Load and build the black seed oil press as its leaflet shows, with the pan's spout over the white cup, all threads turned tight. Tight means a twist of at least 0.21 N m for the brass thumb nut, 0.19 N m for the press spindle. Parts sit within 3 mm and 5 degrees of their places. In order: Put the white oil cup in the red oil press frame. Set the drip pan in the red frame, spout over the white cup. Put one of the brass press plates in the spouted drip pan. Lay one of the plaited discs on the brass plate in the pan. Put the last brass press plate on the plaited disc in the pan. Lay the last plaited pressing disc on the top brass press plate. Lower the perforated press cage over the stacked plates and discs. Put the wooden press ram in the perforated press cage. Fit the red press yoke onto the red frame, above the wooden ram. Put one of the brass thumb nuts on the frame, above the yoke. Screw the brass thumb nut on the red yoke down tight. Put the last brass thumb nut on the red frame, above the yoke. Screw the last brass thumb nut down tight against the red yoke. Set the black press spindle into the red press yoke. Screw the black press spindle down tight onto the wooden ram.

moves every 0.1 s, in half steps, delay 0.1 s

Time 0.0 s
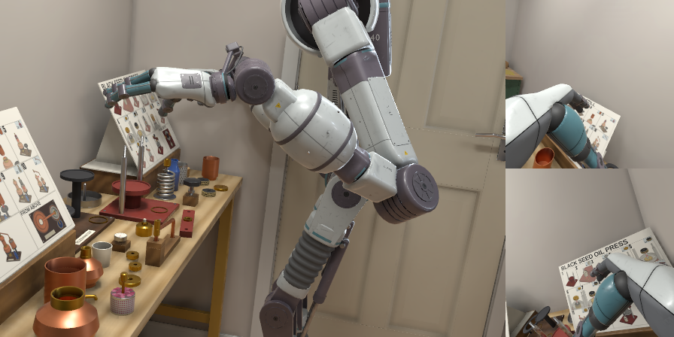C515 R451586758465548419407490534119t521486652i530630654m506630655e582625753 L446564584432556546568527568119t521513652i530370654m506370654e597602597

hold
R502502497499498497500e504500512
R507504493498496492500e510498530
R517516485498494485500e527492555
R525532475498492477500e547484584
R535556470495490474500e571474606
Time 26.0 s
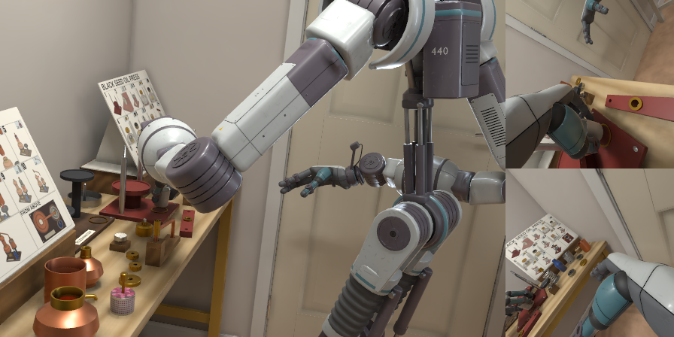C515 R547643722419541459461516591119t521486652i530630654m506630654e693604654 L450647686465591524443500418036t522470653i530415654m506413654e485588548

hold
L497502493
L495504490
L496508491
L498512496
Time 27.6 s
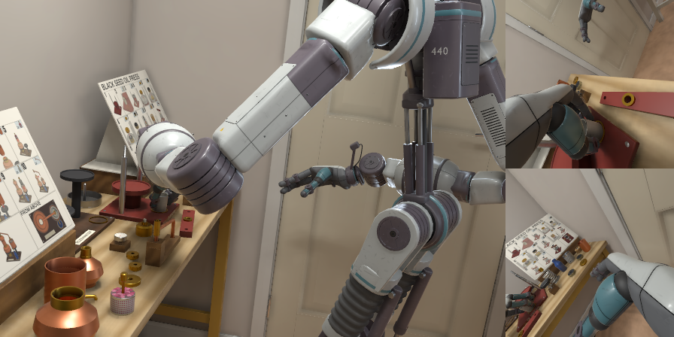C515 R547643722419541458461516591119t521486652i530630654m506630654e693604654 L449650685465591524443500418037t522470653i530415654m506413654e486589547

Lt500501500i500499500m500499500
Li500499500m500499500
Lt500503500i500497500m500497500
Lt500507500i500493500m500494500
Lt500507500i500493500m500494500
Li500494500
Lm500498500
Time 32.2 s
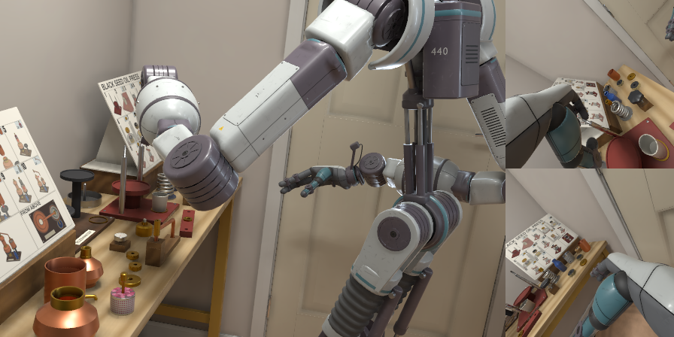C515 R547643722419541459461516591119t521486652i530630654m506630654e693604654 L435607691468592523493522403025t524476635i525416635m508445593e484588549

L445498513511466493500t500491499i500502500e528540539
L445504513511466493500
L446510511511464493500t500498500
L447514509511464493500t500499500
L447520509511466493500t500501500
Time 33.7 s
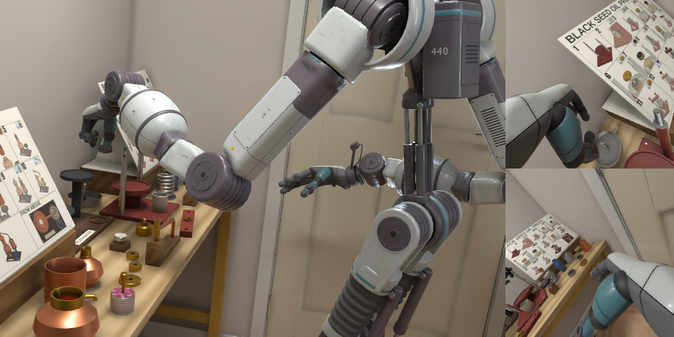C515 R547643722419541459461516591119t521486652i530630654m506630654e693604654 L398623695493600505577509437013t524465633i526418635m508446593e492604590

L469568500492486490500
L479576499495492497500
L489572498
L496556500
L500536500
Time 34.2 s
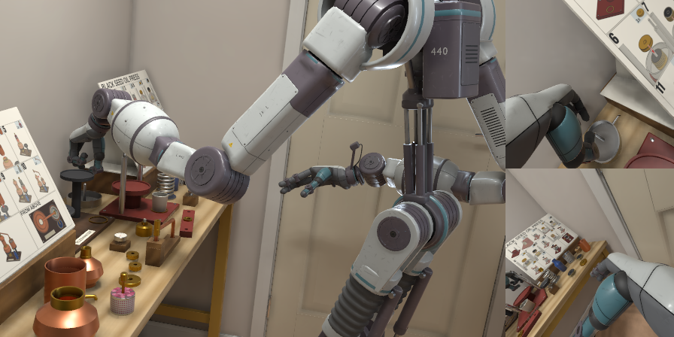C515 R547643722419541459461516591119t521486652i530630654m506630654e693604654 L392641695501600500583499444013t524465633i526418635m508446593e491603598

L500516500
hold
L500500500
hold
hold
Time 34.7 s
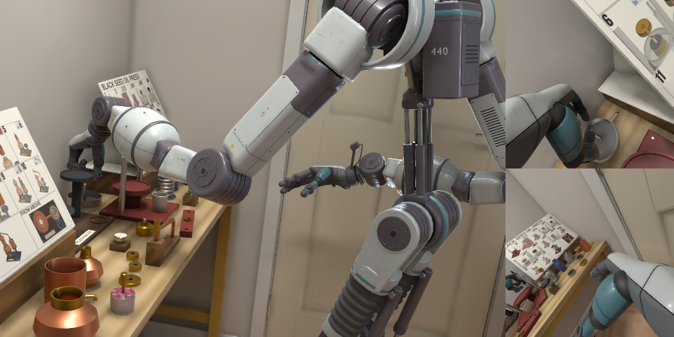C515 R547643722419541459461516591119t521486652i530630654m506630654e693604654 L392644695500600500583500444013t524465633i526418635m508446593e492603598

hold
L500508500500504500500
L500518500500510500500
L498530499500518500500
L498536499502522501500
L498534499502520501500
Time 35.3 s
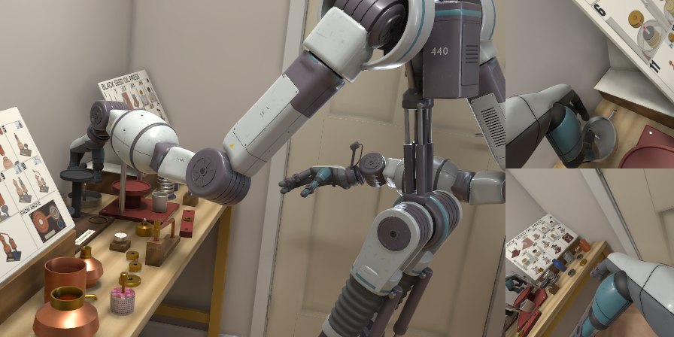C515 R547643722419541458461516591119t521486652i530630654m506630654e693604654 L392647695500600499578500438013t524465633i526418635m508446593e491603597

L500526500500514500500
hold
L500502500501502498500
hold
Lt500497500i500503500
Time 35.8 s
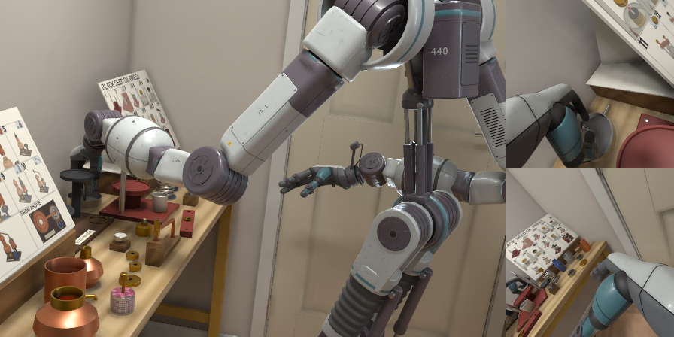C515 R547643722419541459461516591119t521486652i530630654m506630654e693604654 L392653695500600500571500430013t524465633i526418635m508446593e490602595

Lt500495500i500505500
Lt500496500
Lt500497500i501505500
Li501505500
Li501505500
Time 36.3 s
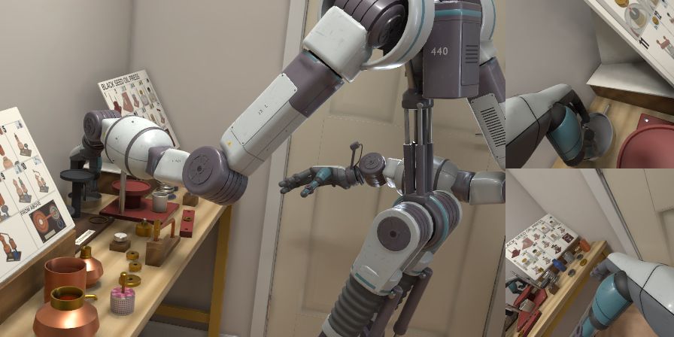C515 R547643722419541458461516591119t521486652i530630654m506630654e693604654 L392653695500600500571500430006t524461633i526423635m508446593e490602595

Lt500497500i500505500
Lt500496500i500505500
Lt500496500i500505500
Lt500496500i501505500
Lt500496500
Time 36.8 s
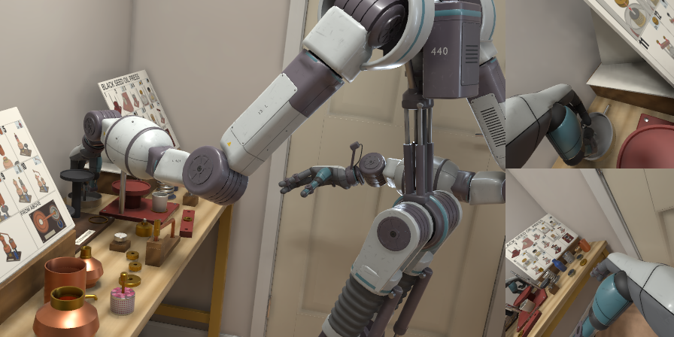C515 R547643722419541458461516591119t521486652i530630654m506630654e693604654 L392653695500600500571500430000t524457634i527431636m508446593e490602595

Lt500499499i500502499m500500499
Lt501495497i501505497m500500496
L500502500i501505496
Lt501496497i501504497m500500496
Lt501495498i501505498m500500496
Lm500500496
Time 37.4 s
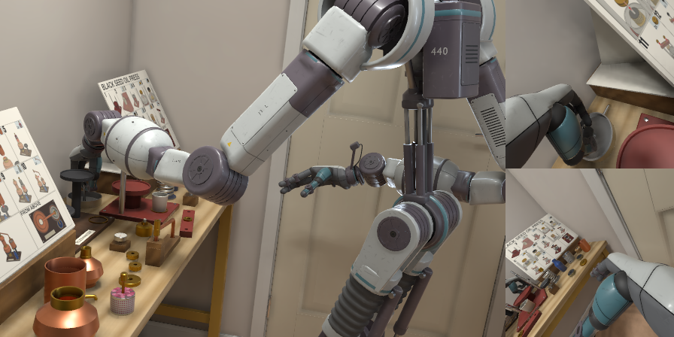C515 R547643722419541458461516591119t521486652i530630654m506630654e693604654 L392653695500600500571500430000t524456633i528433635m508445589e490602595

Lm500500496
hold
L500494500t500497499i500503499m500500496
L500486500500502500500t500497499
L500472500500510500500m500500496
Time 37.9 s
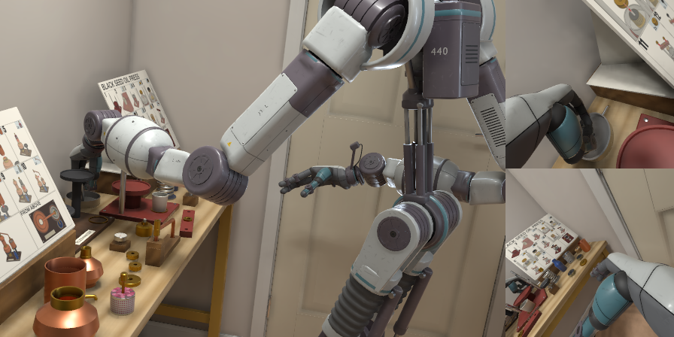C515 R547643722419541458461516591119t521486652i530630654m506630654e693604654 L392652695500600500571500430000t525452632i528437634m508445583e490602595

L501460498500520500500t500496499m500499497
L505450496500528500500t500495498i500502499
L508450495500534500500t500494498i501503498
L510452495501536498500t501493497i501505497
L512462496501532498500t501492497i501506497
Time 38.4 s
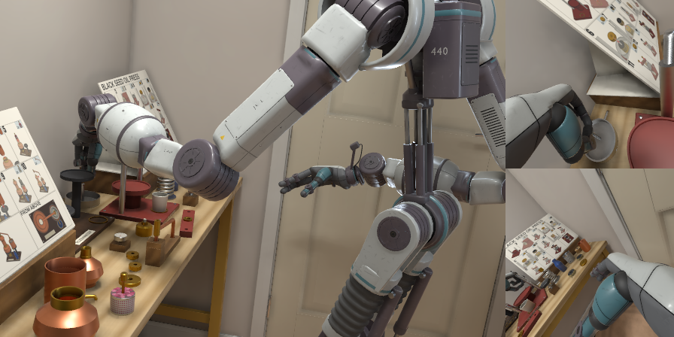C515 R547643722419541458461516591119t521486652i530630654m506630654e693604654 L393641694499600500554500416000t524451633i528437634m508444579e484598591

L508480498501520498500t501491496i501507496
Lt502490495i502508495m500500499
Lt501494497i501505497m500499497
R500500500 L500498500500500500500t501498498i501502499
L500494500500496500500t500502499i499497500m500501502
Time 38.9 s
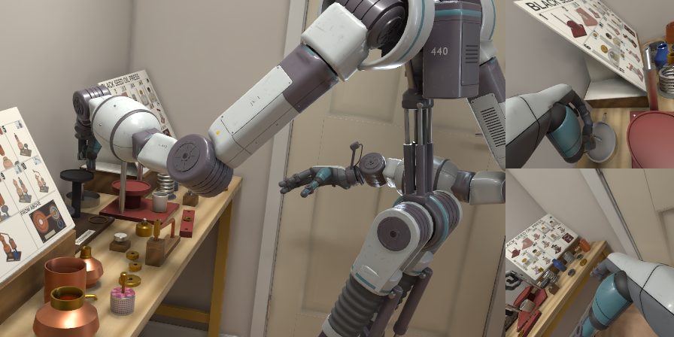C515 R547643722419541458461516591119t521486652i530630654m506630654e693604654 L394637694500600501543501410000t524451633i529437634m508444577e481595588

L498488499500492500500t500510500i498487501m500501507
L493490500500480500500t500515501i498482501m500501511
L488496500500470500500i498484501
L489508503500464500500i499492500m500500508
L489514503498462499500t500502500m500501506
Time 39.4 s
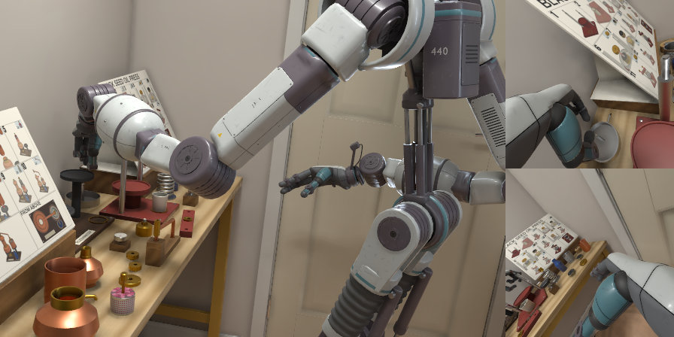C515 R547643722419541458461516591119t521486652i530630654m506630654e693604654 L393635694500600501558501418014t524465633i527418636m508445588e483597589

L493520503498460499500
L496520502499462502500
L499522502499468502500t500499500i499501500
L499522502499476502500
L502524501i500501500
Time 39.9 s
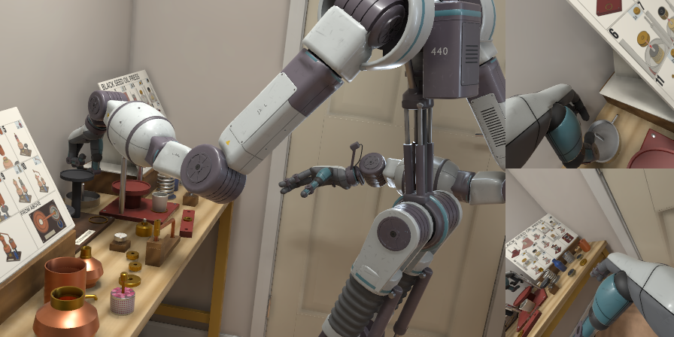C515 R547643722419541458461516591119t521486652i530630654m506630654e693604654 L391640694501600500581500441014t524466633i526418635m508446593e488601595

L500524500499496502500
L500516500
L500506500500500500500
hold
hold
hold
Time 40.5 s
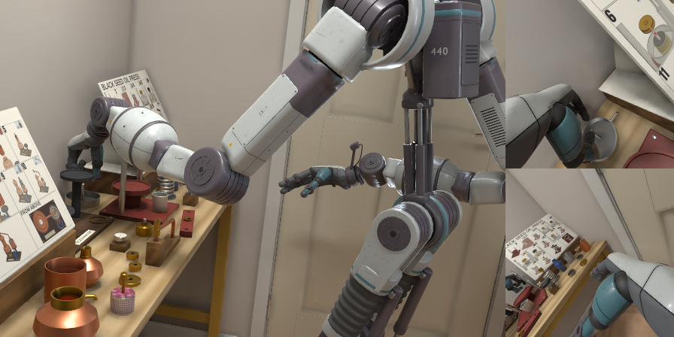C515 R547643722419541459461516591119t521486652i530630654m506630654e693604654 L391644694500600500583500444013t524466633i526418635m508446593e490603596

L498508499500498500500
L498516499
L498528499500498500500
L497534501
L499532502
L500522500
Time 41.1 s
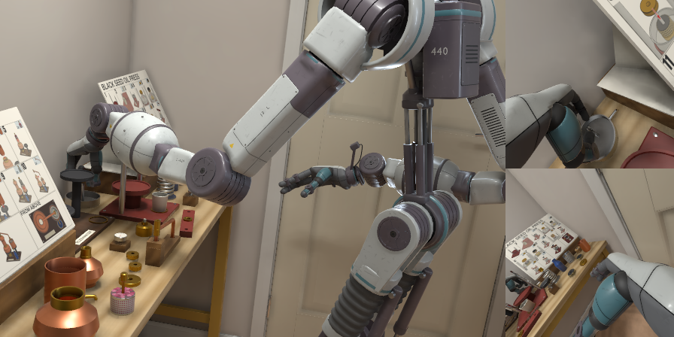C515 R547643722419541458461516591119t521486652i530630654m506630654e693604654 L391649694500600500584500445013t524466633i526418635m508446593e491603597

L500512500
hold
hold
Lt500499500i500502500
Lt500496500i500505500
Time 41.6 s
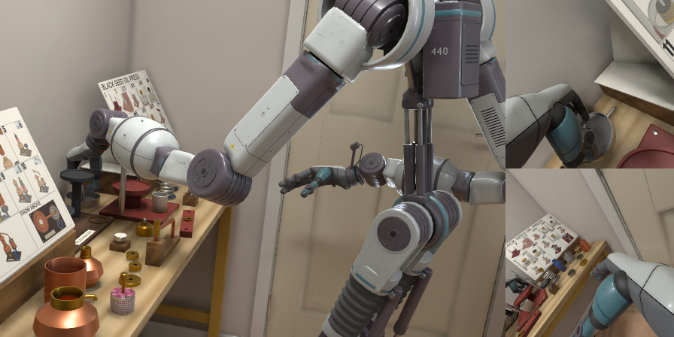C515 R547643722419541459461516591119t521486652i530630654m506630654e693604654 L391653694500600500584500445013t524466633i526418635m508446593e492604597

hold
Lt500496500i500505500
Li500505500
Li500505500
Lt500498500i501505500
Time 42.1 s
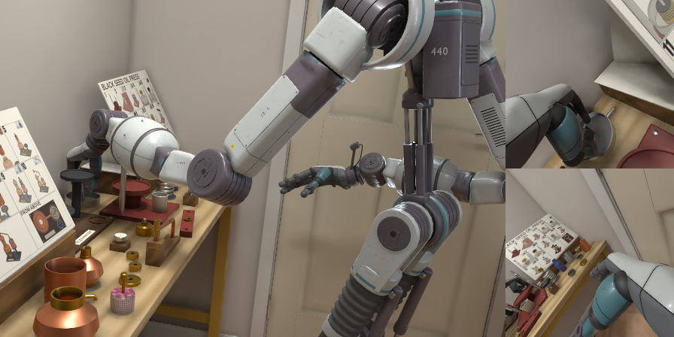C515 R547643722419541458461516591119t521486652i530630654m506630654e693604654 L391653694500600500584500445005t524461633i527426636m508446593e492604597

Lt500497500i501505500
Lt500496500i501505500
Lt500496500i500505500
Lt500496500i500504500
Lt500499500i500500499
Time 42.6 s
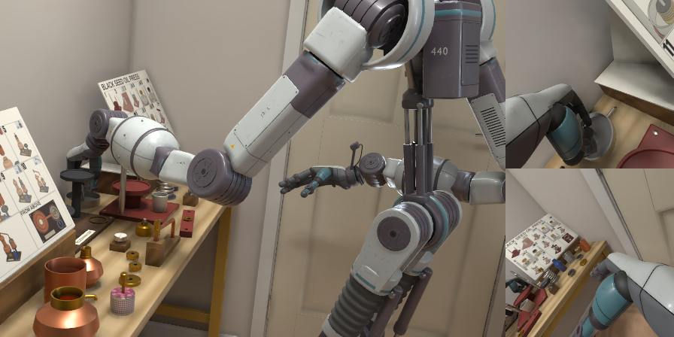C515 R547643722419541458461516591119t521486652i530630654m506630654e693604654 L391653694500600500584500445000t524457634i527432636m508446593e492604597

Lt501497498i501504498m500500499
Lt501493496i501507495m500500496
Lt501490495i502511494
Li502510494m500500496
Li502511494m500500496
Lt501491496i502509495m500500496
Lt500495498i501506497m500500496
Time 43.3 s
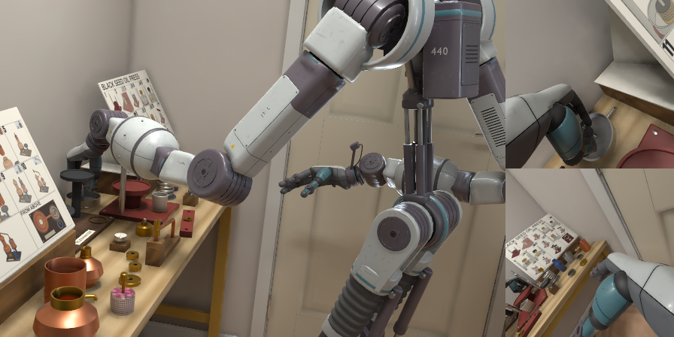C515 R547643722419541458461516591119t521486652i530630654m506630654e693604654 L391653694500600500584500445000t524456633i527433635m509446587e492604597

L500498500t500496498i501505497m500500496
L500490500m500500496
L500478500500502500500m500500496
L500454500500510500500m500499497
L503436499500520500500t501495498
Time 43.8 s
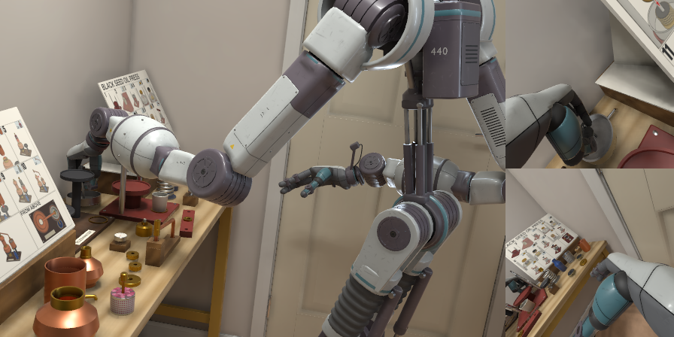C515 R547643722419541458461516591119t521486652i530630654m506630654e693604654 L391651694500600500583500445000t524456633i527433636m509446581e492604597

L507420497500528500500t501494498i501507497m500499499
L510416495499534497500t501493497i501508496
L514416497499538497500t502492496i502508495
L517420496501538498500t502491495i502509494
L520426494501538498500t502490495i502510494
